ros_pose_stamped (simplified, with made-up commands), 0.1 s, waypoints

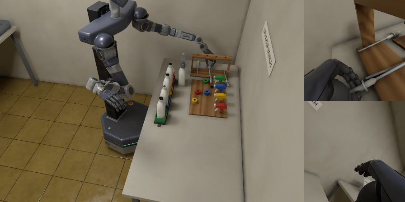R 381 -498 309, 74 -20 -65, 62 -17 76, 96, tips 15 -12 123, 21 106 124, 4 106 125, -13 107 122, -28 104 102. L 576 490 21, 13 -35 -93, -94 -35 0, 9, tips 15 -33 124, 24 -57 126, 7 -58 125, -10 -40 58, -21 -40 53. Base. Camera 1036 -1242 1331, -37 61 -71, 87 50 -3
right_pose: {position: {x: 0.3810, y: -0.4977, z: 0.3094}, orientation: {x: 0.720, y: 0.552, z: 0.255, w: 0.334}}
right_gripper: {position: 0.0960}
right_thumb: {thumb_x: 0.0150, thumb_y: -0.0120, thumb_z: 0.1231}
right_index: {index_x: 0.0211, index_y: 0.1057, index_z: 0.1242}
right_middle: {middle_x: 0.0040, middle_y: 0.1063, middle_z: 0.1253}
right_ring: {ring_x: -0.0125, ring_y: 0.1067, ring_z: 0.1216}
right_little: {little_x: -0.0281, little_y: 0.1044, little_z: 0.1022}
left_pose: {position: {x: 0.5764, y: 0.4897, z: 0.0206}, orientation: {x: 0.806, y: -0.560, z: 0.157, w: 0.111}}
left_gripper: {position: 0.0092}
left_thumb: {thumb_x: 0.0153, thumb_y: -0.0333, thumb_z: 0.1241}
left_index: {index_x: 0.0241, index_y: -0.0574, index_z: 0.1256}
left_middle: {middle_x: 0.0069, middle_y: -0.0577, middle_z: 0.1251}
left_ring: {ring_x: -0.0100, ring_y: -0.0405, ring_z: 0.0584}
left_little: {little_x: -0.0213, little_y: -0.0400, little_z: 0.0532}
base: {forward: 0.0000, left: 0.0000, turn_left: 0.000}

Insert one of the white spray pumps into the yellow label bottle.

right_pose: {position: {x: 0.3809, y: -0.4984, z: 0.3091}, orientation: {x: 0.721, y: 0.551, z: 0.256, w: 0.334}}
right_ring: {ring_x: -0.0126, ring_y: 0.1067, ring_z: 0.1216}
left_pose: {position: {x: 0.5708, y: 0.5041, z: 0.0493}, orientation: {x: 0.795, y: -0.583, z: 0.147, w: 0.078}}
left_gripper: {position: 0.0000}
left_thumb: {thumb_x: 0.0161, thumb_y: -0.0415, thumb_z: 0.1215}
left_index: {index_x: 0.0233, index_y: -0.0532, index_z: 0.1243}
left_middle: {middle_x: 0.0065, middle_y: -0.0530, middle_z: 0.1232}
left_ring: {ring_x: -0.0106, ring_y: -0.0420, ring_z: 0.0566}
left_little: {little_x: -0.0210, little_y: -0.0406, little_z: 0.0524}
base: {forward: 0.0004, left: 0.0006, turn_left: 0.000}
